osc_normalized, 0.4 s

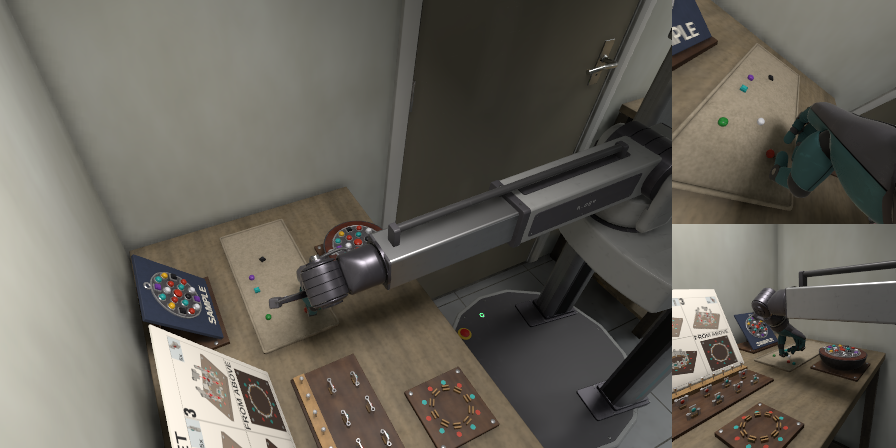R 768 -29 29, 0 0 -100, -9 -100 0, 1, tips 17 33 104, 19 63 105, 7 36 86, -9 32 78, -19 32 71. Base. Camera 882 548 828, -21 -69 -69, -96 29 0

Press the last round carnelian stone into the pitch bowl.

[0.012, 0.012, -0.081, 0.001, 0.009, -0.007, 0.98, 0.000, 0.000, 0.000, 0.000, 0.000, 0.000, 0.000, 0.000, 0.000, 0.000, 0.000, 0.000, 0.000, 0.000, 0.000, 0.000, 0.000, 0.000]
